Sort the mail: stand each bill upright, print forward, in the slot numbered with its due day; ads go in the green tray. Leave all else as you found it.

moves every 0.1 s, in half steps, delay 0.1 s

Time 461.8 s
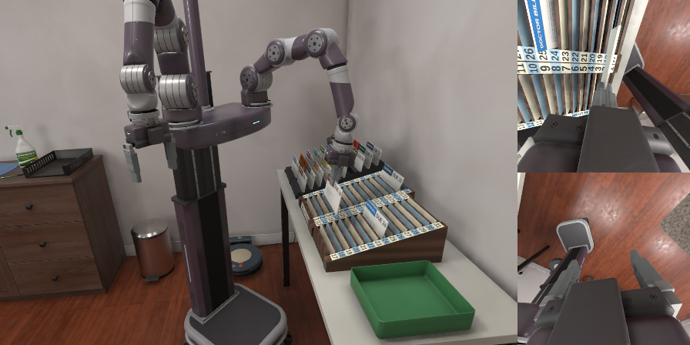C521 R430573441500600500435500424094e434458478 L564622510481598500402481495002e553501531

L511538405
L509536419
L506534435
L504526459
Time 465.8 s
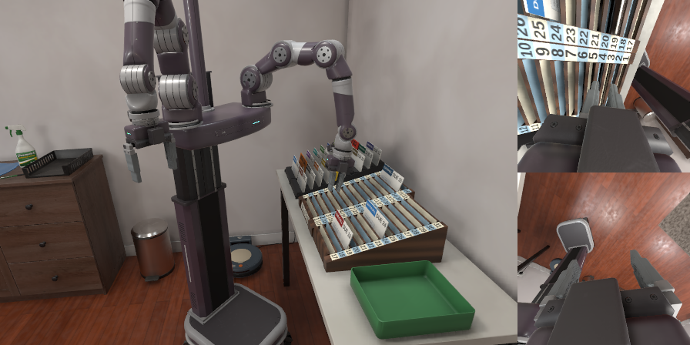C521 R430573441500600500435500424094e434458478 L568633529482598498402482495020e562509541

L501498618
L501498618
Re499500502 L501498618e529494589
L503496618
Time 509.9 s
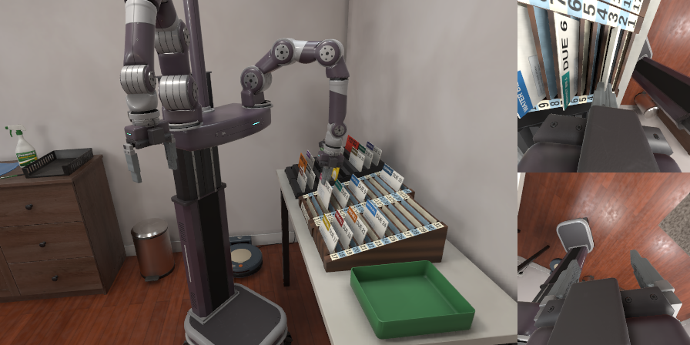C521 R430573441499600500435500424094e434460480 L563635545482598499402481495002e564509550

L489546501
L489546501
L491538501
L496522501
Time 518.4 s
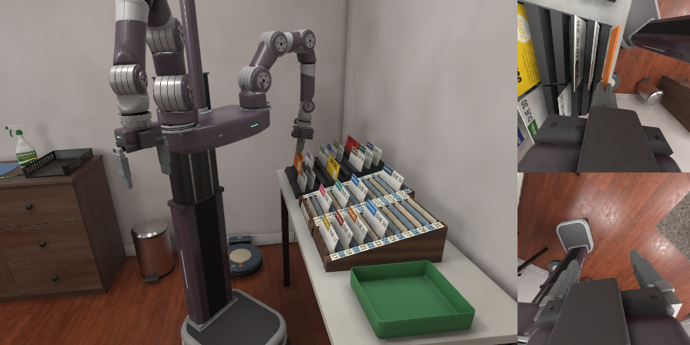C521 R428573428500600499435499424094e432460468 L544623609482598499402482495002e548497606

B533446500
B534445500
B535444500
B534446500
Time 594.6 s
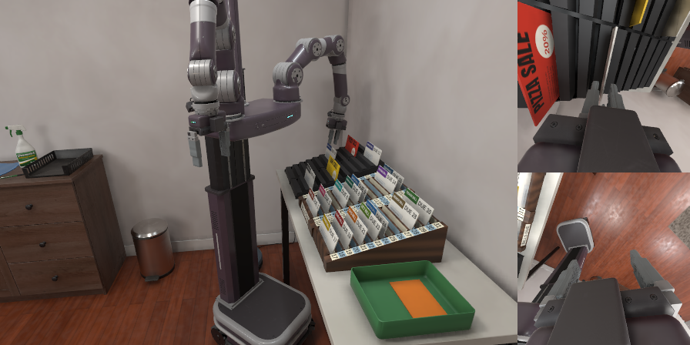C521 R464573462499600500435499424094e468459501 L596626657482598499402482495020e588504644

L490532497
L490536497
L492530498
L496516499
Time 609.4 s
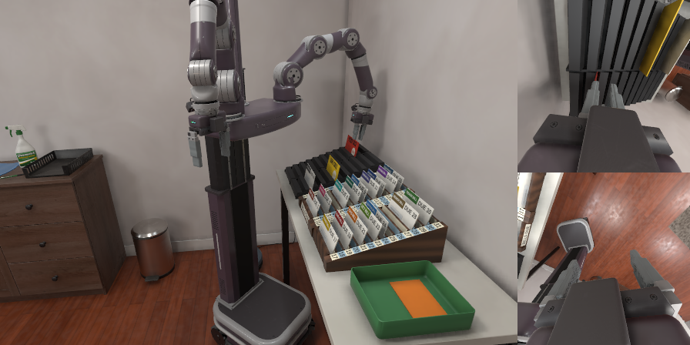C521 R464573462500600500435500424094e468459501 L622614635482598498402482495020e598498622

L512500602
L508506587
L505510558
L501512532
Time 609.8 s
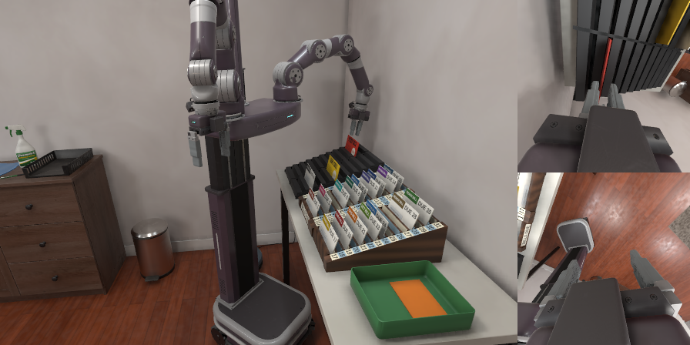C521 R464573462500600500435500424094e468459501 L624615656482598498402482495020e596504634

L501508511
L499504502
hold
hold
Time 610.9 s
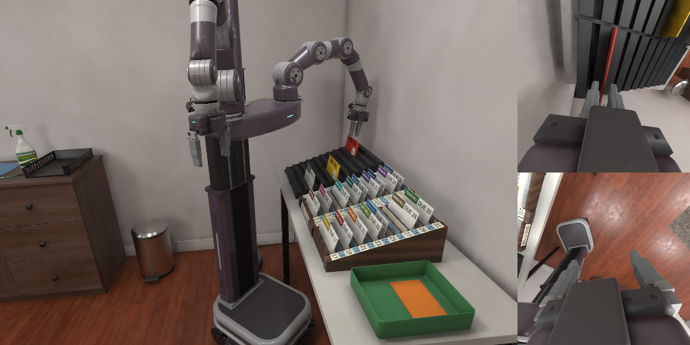C521 R464573462499600500435499424094e468459501 L624617658482598499402482495020e596507637

L490528497
L489534496
L490530499
L494520500
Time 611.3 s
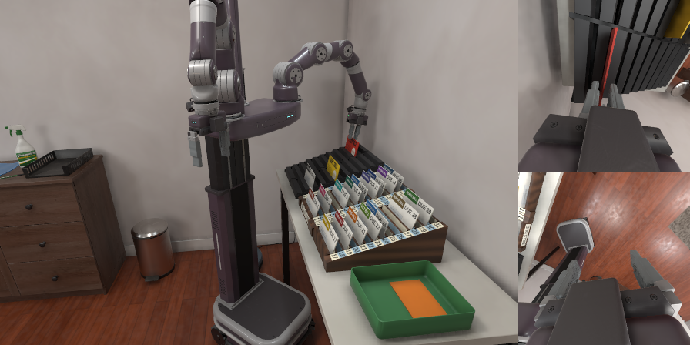C521 R464573462499600500435500424094e468459501 L623622658482598499402482495020e597510637

L496510499
L496502499
hold
L498498499
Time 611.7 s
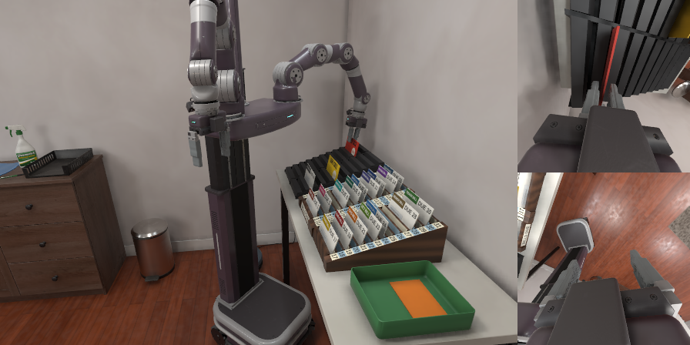C521 R464573462499600500435499424094e468459501 L622625658482598499402482495020e597512638

L498498499500500500480
hold
hold
hold
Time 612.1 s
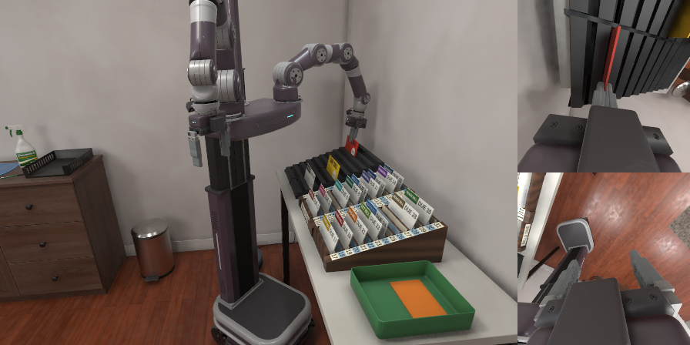C521 R464573462499600500435499424094e468459501 L622625658482598499402482495002e597512638

L500496500
L501488498
L503474499
L506452500
L509436497
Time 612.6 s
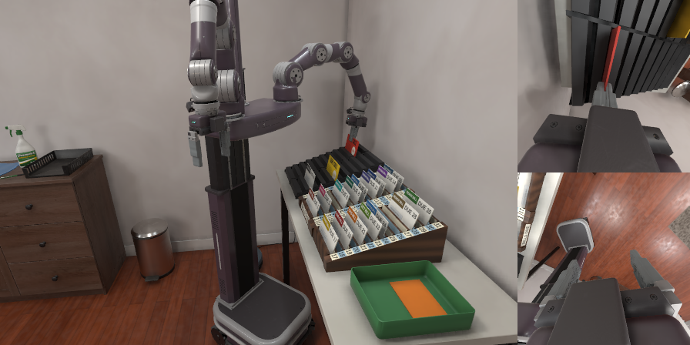C521 R464573462499600500435499424094e468459501 L623623658482598499402482495002e597510637

L503434482
L494444465
L482460438
L470472415
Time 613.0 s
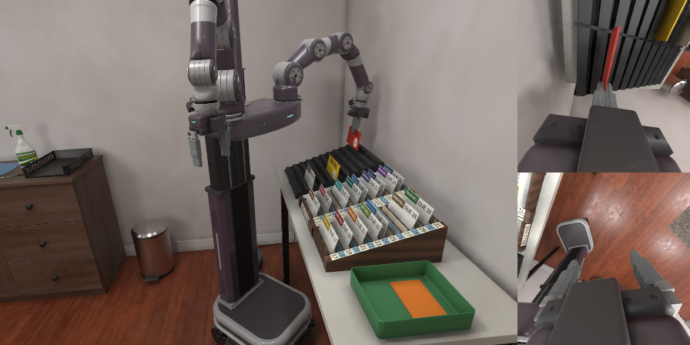C521 R464573462499600500435499424094e468459501 L624610654482598499402482495002e595500634

L465482405
L464488407
L467492418
L474494435
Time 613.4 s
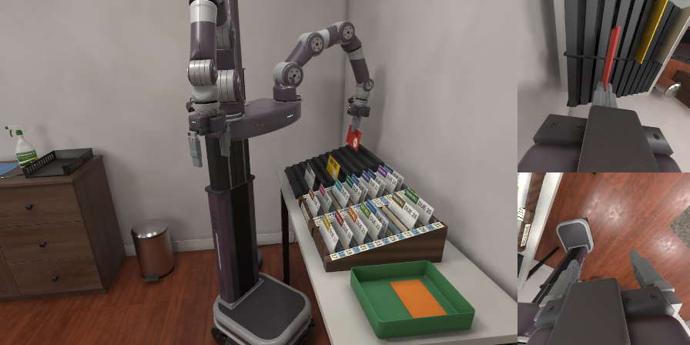C521 R464573462499600500435499424094e468459501 L617606636482598500402482495002e593490623

L480496456
L488498473
L493498487
hold
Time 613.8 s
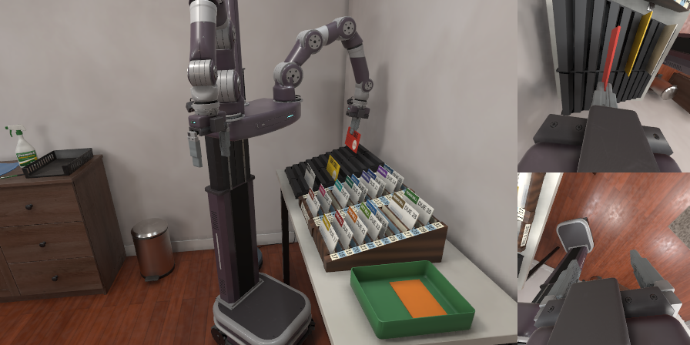C521 R464573462499600500435499424094e468459501 L613605625482598499402482495002e593487617

L498498499
hold
hold
B503495500
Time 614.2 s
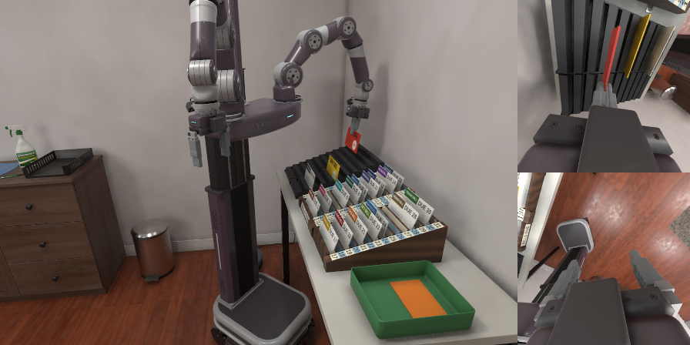C521 R464573462499600500435500424094e468459501 L613605625482598499402482495002e593487617

B508486500
B514475500
B519466500
B524458500
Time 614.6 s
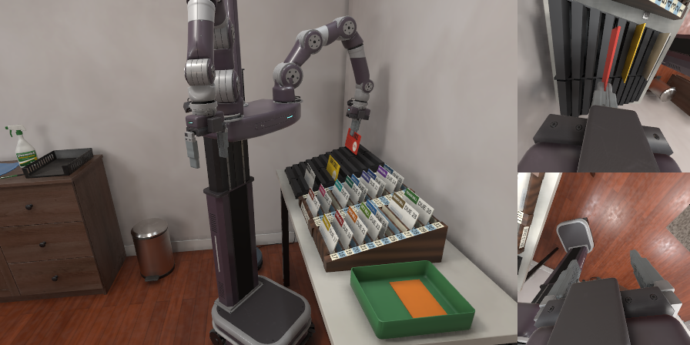C521 R462572455499600499435499424094e467460495 L611606618482598498402482495002e591487611

L499498491502500501500 B528451500
L501500498 B531446500
B532443501
B533442501
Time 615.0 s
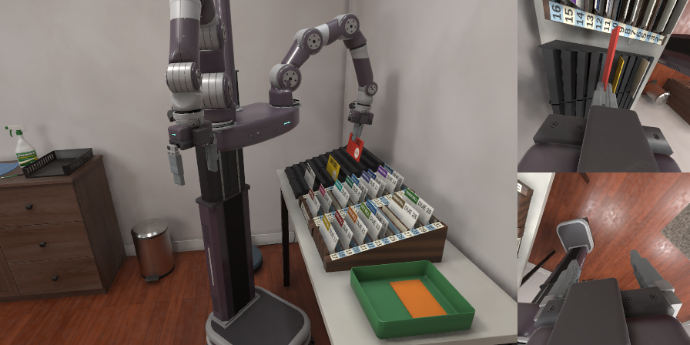C521 R457573429500600500435500424094e462460472 L607605593482598499402482495002e587487588

B533442500
B531445500
B528449500
B525456500
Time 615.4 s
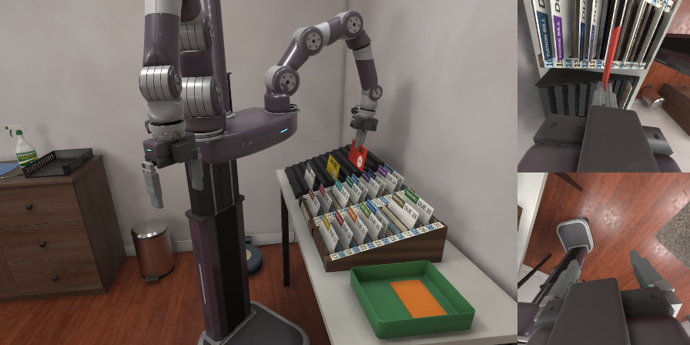C521 R452573402499600500435500424094e457459445 L601605565482598499402482495002e582487561

B521463500
B516472500
B510482500
B505492500
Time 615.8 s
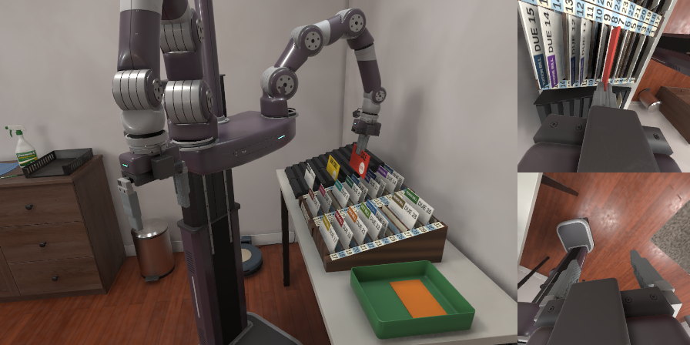C521 R449573385500600500435500424094e453459426 L598605548482598499402482495002e578487542

hold
hold
hold
hold
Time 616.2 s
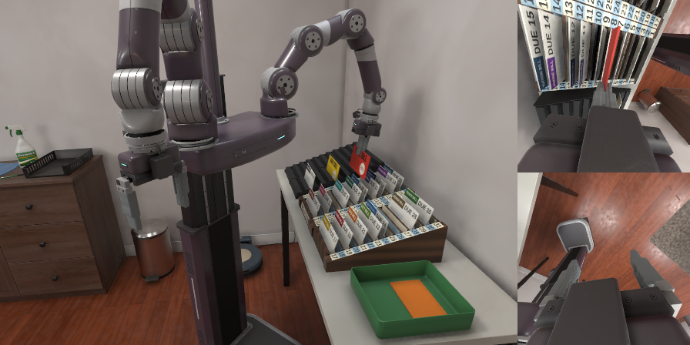C521 R449573385499600500435499424094e453459424 L598605549482598499402482495002e578487540

hold
hold
hold
hold
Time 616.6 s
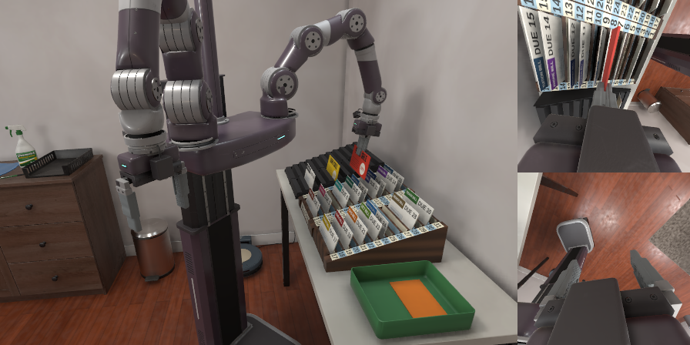C521 R449573384499600500435500424094e453459424 L598605548482598499402482495002e578487540

hold
L500500487
L499502470
L501504444
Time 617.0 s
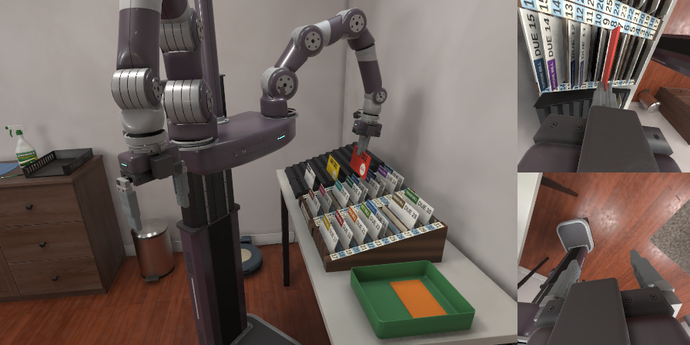C521 R449573385499600500435499424094e453459424 L598606546482598499402482495002e578487539

L502506421
L503508403
L502510394
L501512391
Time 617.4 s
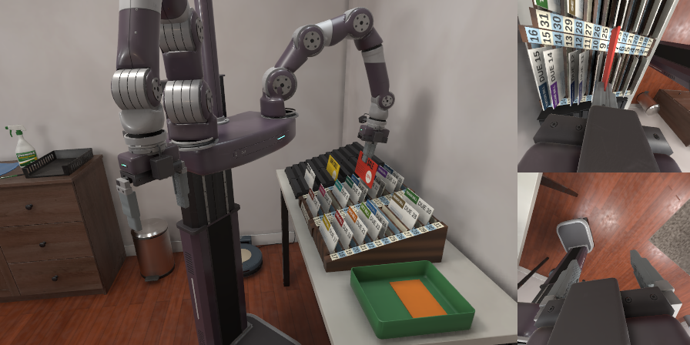C521 R449573385499600500435499424094e453459424 L599607529482598500402482495002e580488529

L503512392
L503512392
L501512391497500497500
L503512392498500485500
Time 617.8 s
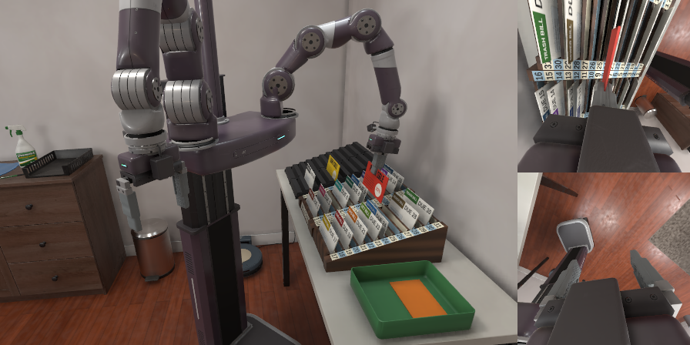C521 R449573385499600500435499424094e453459424 L600610506482598500402482495002e581490513

L502514394500500475500
L502512394499500470500
L502512394499500468500
L501514391500500466500
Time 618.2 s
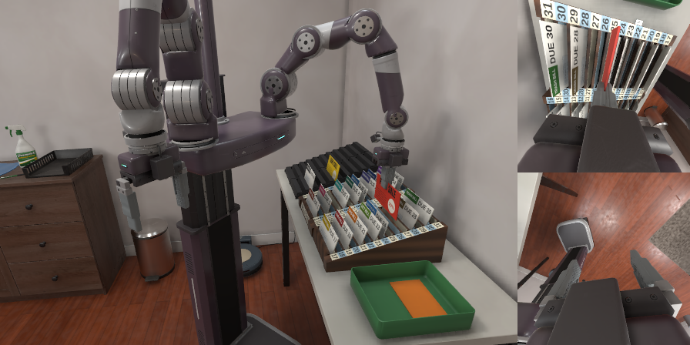C521 R449573384499600500435499424094e453459424 L600613483499600501400499495002e577492496

L499514389498500466500
L497514390498500466500
L496514394499500464500
L496514394501500463500
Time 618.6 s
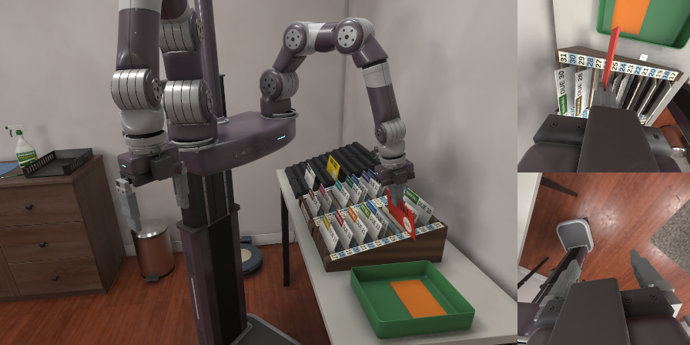C521 R449573384499600500435499424094e453459424 L601617460525597502403525495002e565498482

L498514394501500463500
L498518394501500463500
L498526399499500462500
L498538405499500462500
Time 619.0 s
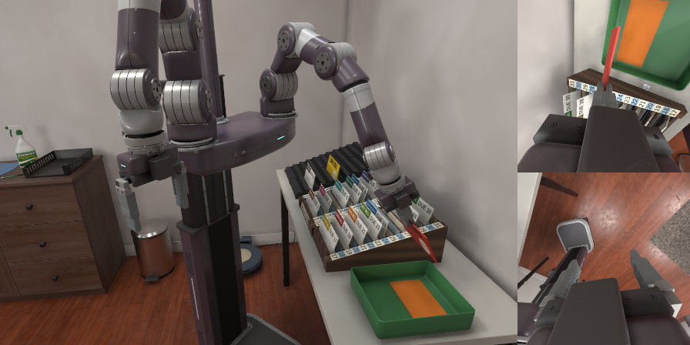C521 R449573384499600500435500424094e453459424 L600620437549587504413550495002e551512471

L497550415501500465500
L498558439500502466500
L501558463499502470500
L501544484498502479500
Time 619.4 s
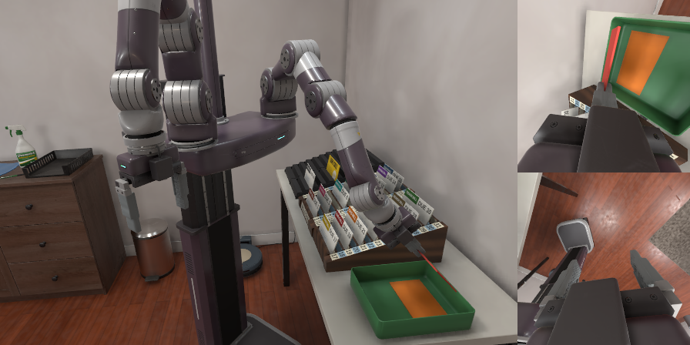C521 R449573384500600500435500424094e453459424 L599631421569572505428569495002e543535461

L501530496499502489500
L499514502
hold
hold
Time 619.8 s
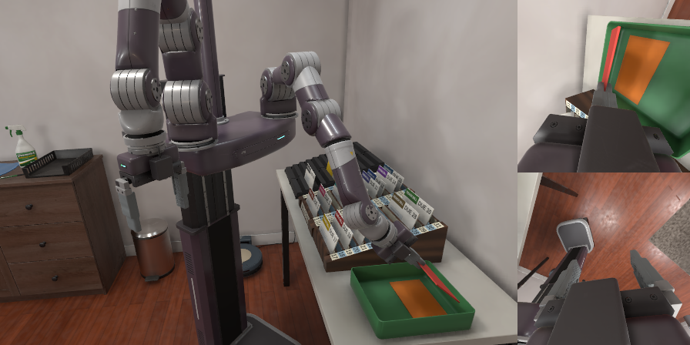C521 R449573384500600500435500424094e453459424 L599637419574567504433574496002e540547460

hold
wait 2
L503498505
hold
hold
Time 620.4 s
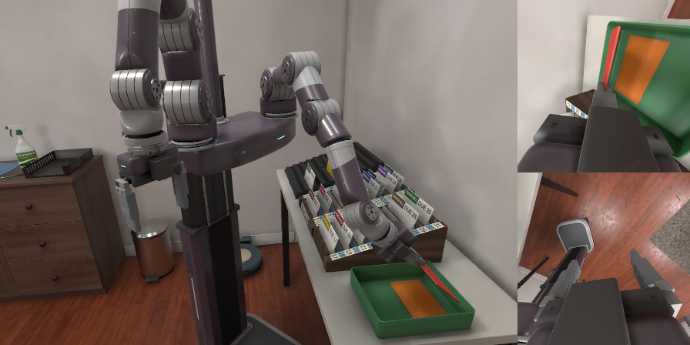C521 R449573384500600500435500424094e453459424 L600637420574567504433574496002e540547460

hold
L499514504
L499532504
L499550502
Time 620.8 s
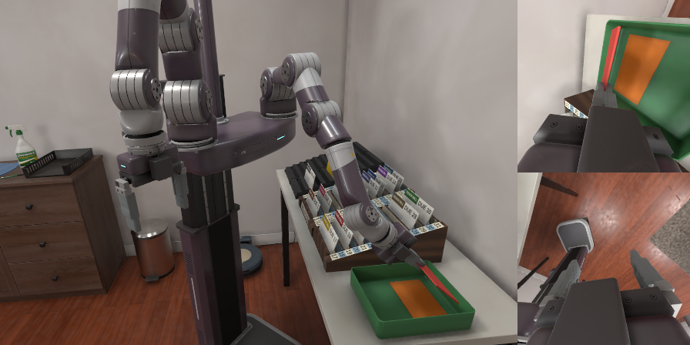C521 R449573384500600500435500424094e453459424 L600639420574567505433574496002e540548460

L500560500
L499558502
Re501500498 L499546504e500546500
Re501500496 L499530502e501526496
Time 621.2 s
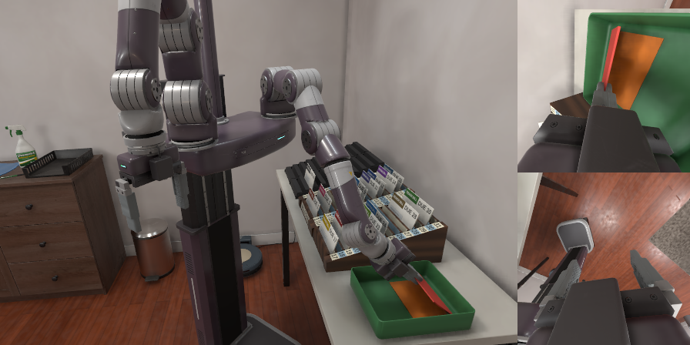C521 R449573384500600500435500424094e453459424 L600651420574567505433574496002e540560461

L499516502500502500540e501514498
L499506502500502500540e501506498
L499502502500500500540
L499498502500500500532
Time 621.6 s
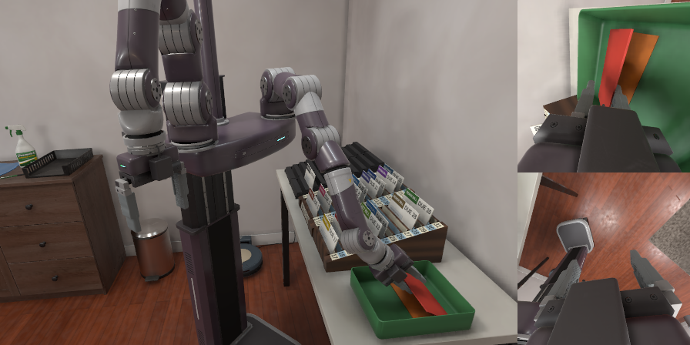C521 R449573384500600500435500424094e453460424 L600655420574567504433574496043e540564460

L499498502500500500500
hold
L499496504
L491498503
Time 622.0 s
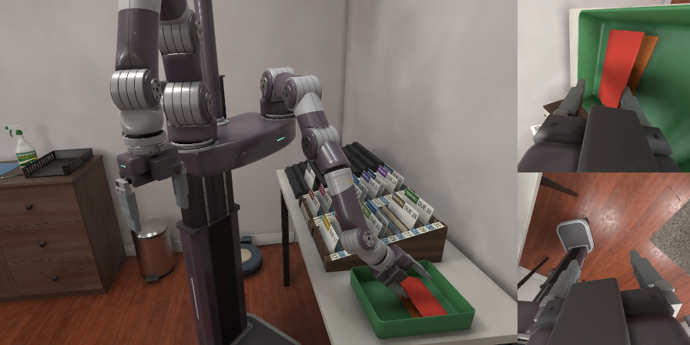C521 R449573384500600500435500424094e453460424 L600655420574567504433574496066e540564460

L483496501
L475490500
L472482502500500500460
L477474501500500500460
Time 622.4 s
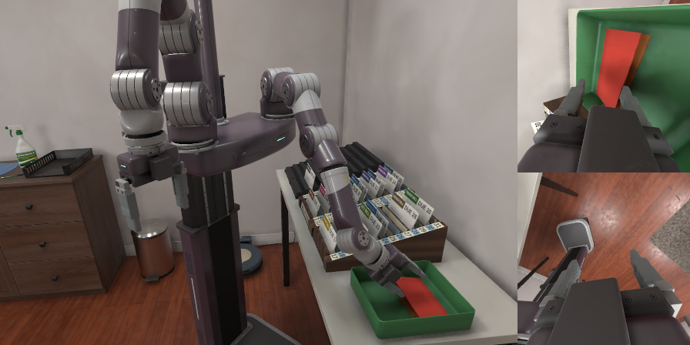C521 R449573384500600500435500424094e453460424 L596653419574567504433574496066e538563460

L482464503499500502460
L479442502498500512486
L469420505499498525500
L460404515499498531500
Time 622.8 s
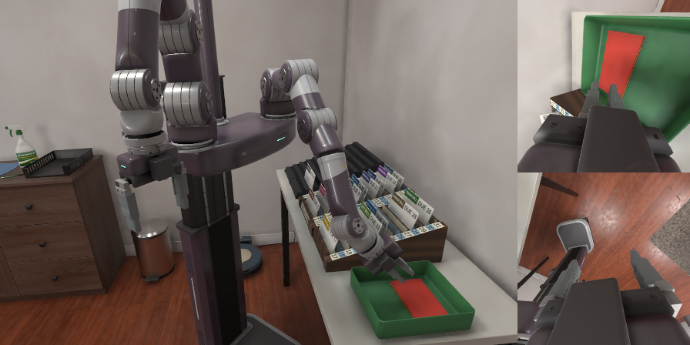C521 R449573384499600500435500424094e453460424 L591644419570571503429570496020e537552458

L458400527500500534500
L462404547499500535500
L466416567499498537500
L475438586498498539500
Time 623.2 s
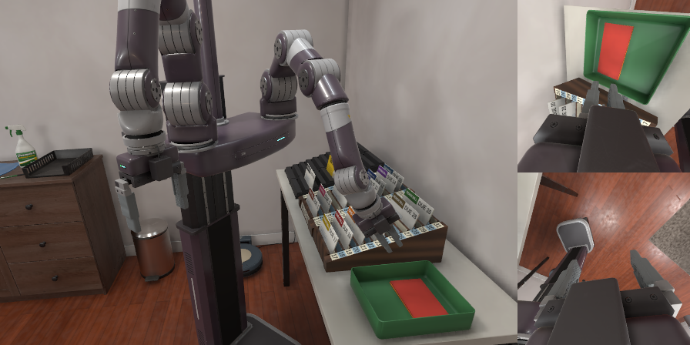C521 R449573384500600500435500424094e453460424 L582624426551586502414551496020e538521461

L482460603498498539500
L489482614500498540500
L493496617501498538500
L496502614499500535500
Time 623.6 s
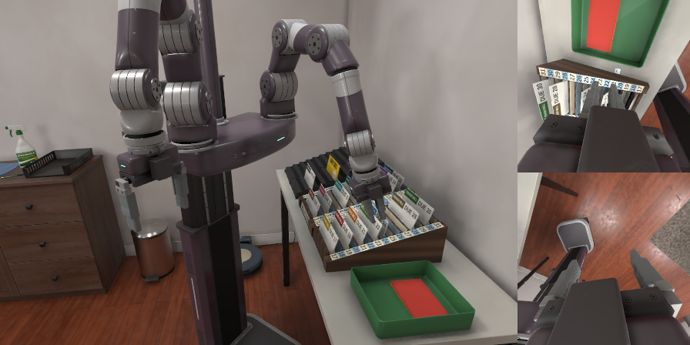C521 R449573384500600500435500424094e453460424 L579617447525597501403525495020e546501472

L497504608497500535500
L500504586498498527500
L500504559502498515500
L499502544503500511500
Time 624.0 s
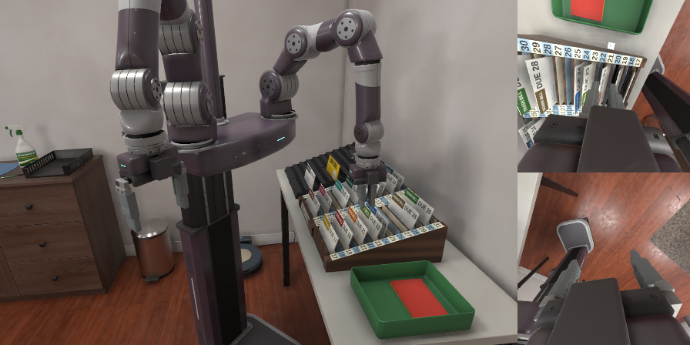C521 R449573384500600500435500424094e453460424 L578619467503600499400503495020e564493477

L499500542501500509500
L499500542501500511500
L501500538498500512500
L498502552497500516500
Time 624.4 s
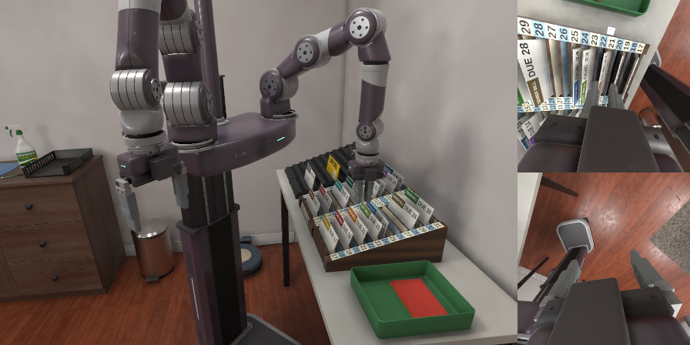C521 R449573384500600500435500424094e453460424 L578619476497600502400497495020e572493480

L493504584495500523500
L491506608497502522500
L492508619498502512500
L492508619
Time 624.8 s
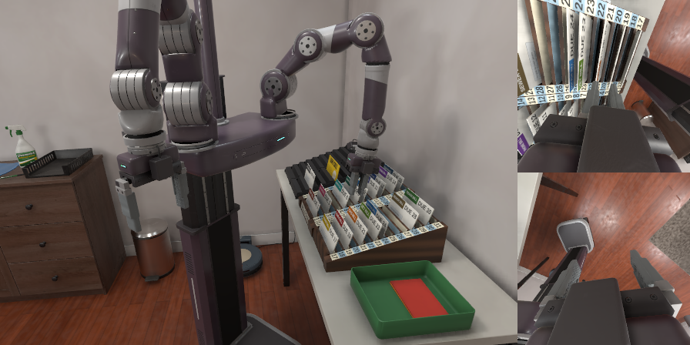C521 R449573384500600500435500424094e453460424 L577620493482598499402482495020e578494495

L491508617502500501500
L489510616
L487512615
L487512613501500498500
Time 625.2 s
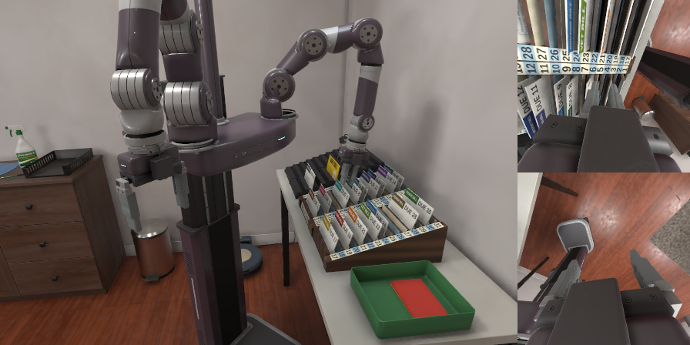C521 R449573384500600500435500424094e453460424 L576622518481598498402481495020e584496517

L485512608
L485512607
L490510612
L487510615
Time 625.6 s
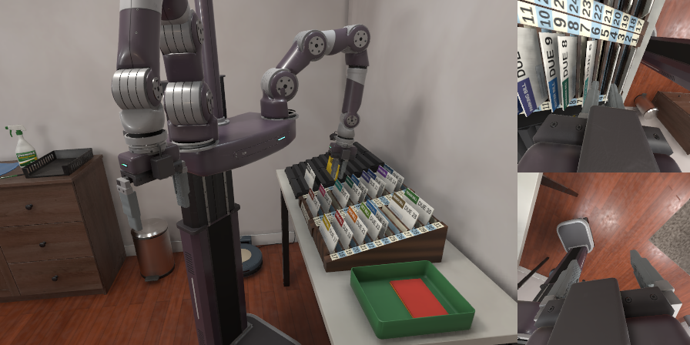C521 R449573385500600500435500424094e453460424 L573625543481598498402481495020e582499541

L487510615
L489512616
L486512617
L484512617
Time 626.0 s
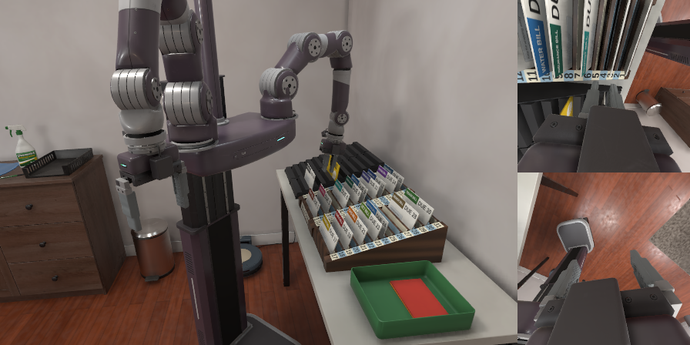C521 R449573385500600500435500424094e453460424 L569628567481598498402481494020e574502561

L480512615
L480514617
L480518617
L480520609
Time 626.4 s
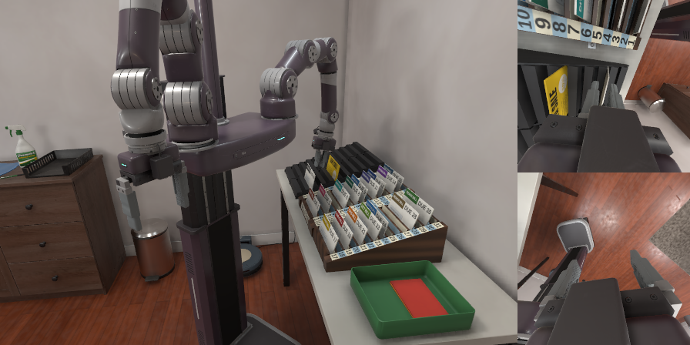C521 R449573385500600500435500424094e453460424 L565631592482598498402481494020e565507577

L480522596
L484522572
L488520544
L495514523504502499500
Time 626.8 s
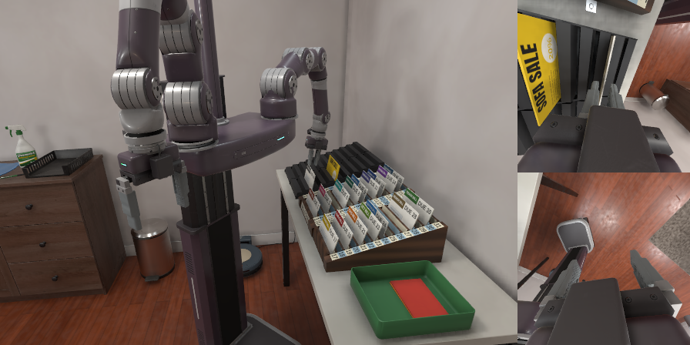C521 R449573385500600500435500424094e453460424 L561636610482598497402482494020e557515587

L500506508
hold
hold
hold
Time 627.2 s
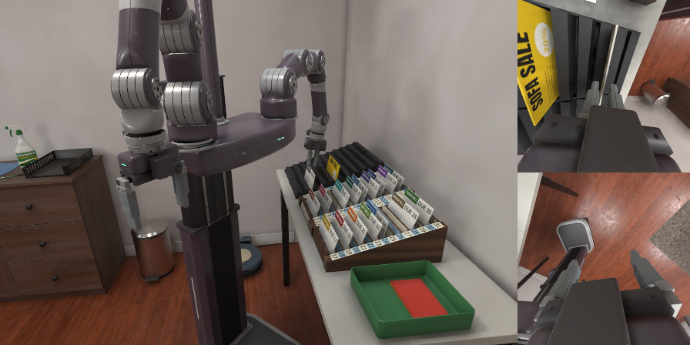C521 R449573385500600500435499424094e453460424 L560638611482598499402482495020e556518588

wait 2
L499498496
hold
L501498496
hold
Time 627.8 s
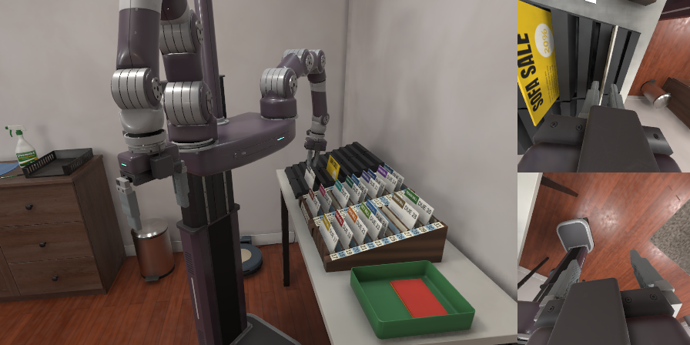C521 R449573385500600500435499424094e453460424 L560638611482598499402482495020e556517588

hold
L495514496
L491528495
L490534497
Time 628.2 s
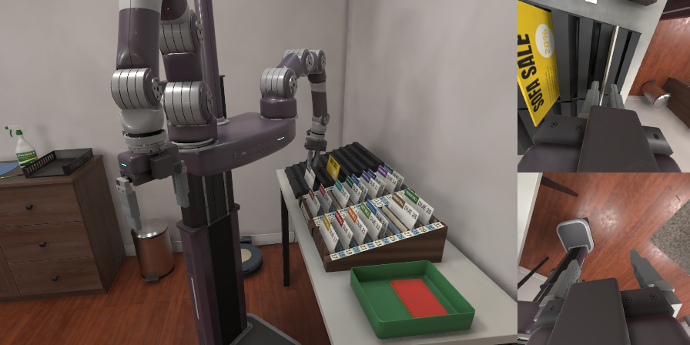C521 R449573385500600500435499424094e453460424 L560639611482598499402482495020e557518588

L492532498500500500500
L494522498
L496510499
hold
